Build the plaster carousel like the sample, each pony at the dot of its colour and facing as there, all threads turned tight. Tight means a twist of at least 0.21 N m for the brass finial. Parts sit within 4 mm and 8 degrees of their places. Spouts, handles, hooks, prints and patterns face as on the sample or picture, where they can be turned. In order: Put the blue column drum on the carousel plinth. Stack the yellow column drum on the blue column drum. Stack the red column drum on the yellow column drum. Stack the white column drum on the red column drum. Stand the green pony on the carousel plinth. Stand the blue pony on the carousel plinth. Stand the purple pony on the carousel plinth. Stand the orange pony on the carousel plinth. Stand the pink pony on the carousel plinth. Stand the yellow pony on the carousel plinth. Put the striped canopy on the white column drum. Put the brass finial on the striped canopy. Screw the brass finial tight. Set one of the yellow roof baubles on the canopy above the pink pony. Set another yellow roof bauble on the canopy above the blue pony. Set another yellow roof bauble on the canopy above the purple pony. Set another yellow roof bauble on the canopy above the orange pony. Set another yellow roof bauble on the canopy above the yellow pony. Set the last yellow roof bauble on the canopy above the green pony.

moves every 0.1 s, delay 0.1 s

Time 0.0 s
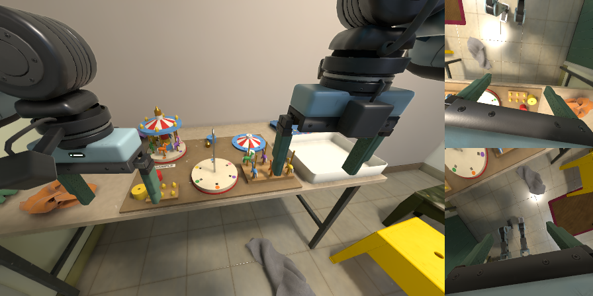C534 R537541298500600500600500500110e606507275 L454555295500600501400500498110e383514270 E499534

hold
R500497500e499506506 L500497500e500504503
R500490500e497514514 L500490500e501508508
R500482500501500500500e494514518 L500482500501500500500e502507510
R500475500e491508516 L500475500e504501510
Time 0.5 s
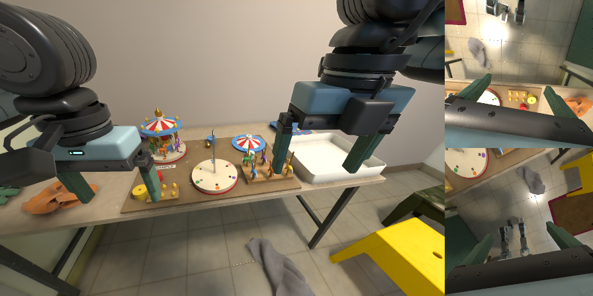C534 R537540299500600501600500501110e606512278 L453554295500600501400500498110e383518272 E499534

R501472499e491500511 L500472499e505496508
R500477499e494491505 L500477499e505493505
R500479500e498483499 L500479500e504491503
R500480500e499481497 L500481500e504490502
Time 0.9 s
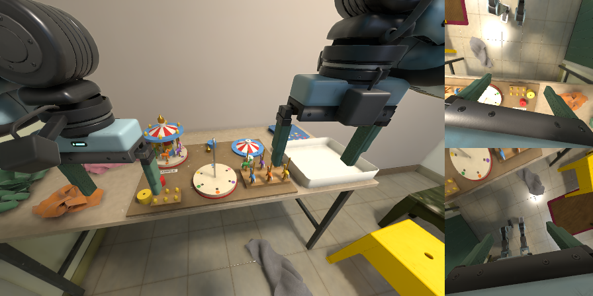C534 R537538301500600501600500501110e602522286 L453552298500600502400500498110e385526278 E499534

R500483500e500482497 L500483500e504492502
R500486501e501483496 L501486500e504494502
R500492502499500500500e502487496 L500492501499500500500e504499502
R500500501 L500500501e501506502
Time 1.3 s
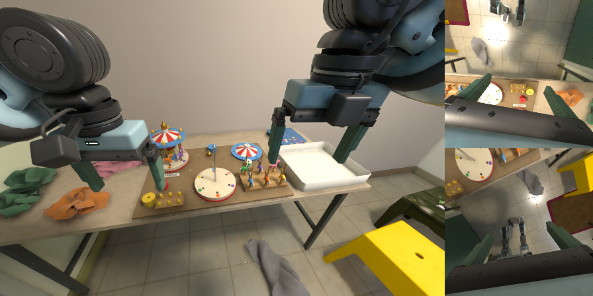C534 R537540305501600501600499501110e602522288 L453554302500600502400500498110e386531282 E499534

R500503501 Le501506502
hold
hold
hold
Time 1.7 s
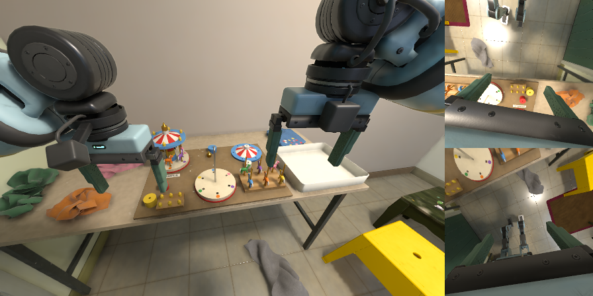C534 R537543307501600500600499501110e602524289 L453557303500600501400500498110e387536284 E499534

B502500501
B510498503
L500500501 B523496507
B535494510
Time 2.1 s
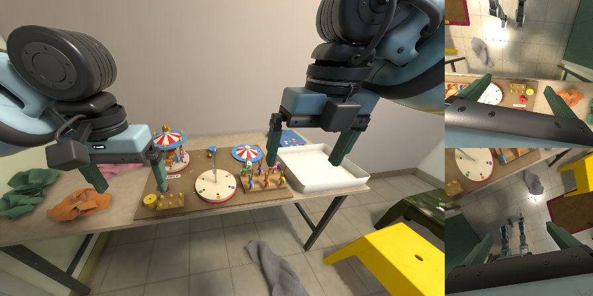C534 R537543307501600501600499501110e603524288 L454557303500600501400500498110e387536285 E499533

B546492514
B554491516
B560491518
B563490519
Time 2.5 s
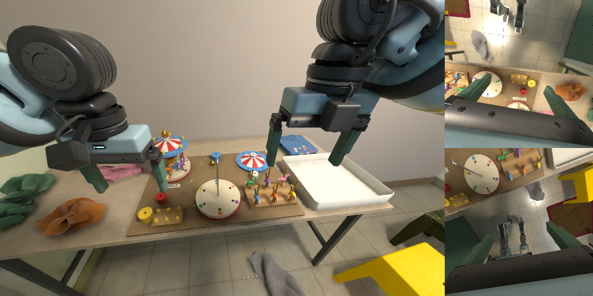C534 R537543307501600500600499501110e602524285 L453557303500600501400500498110e387536282 E499534

B563490519
B560490518
B555491517
B548492515
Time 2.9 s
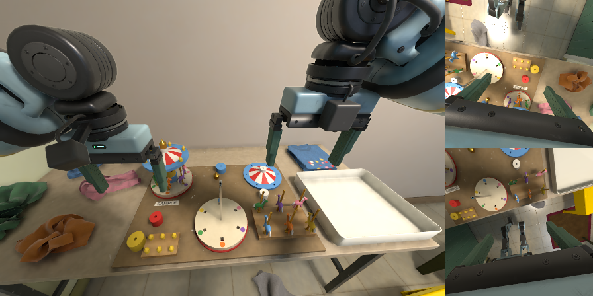C534 R537543306501600500600499501110e602524288 L453557303500600500400500498110e387535284 E499534

B539494512
B528496509
B515497505
R499498496
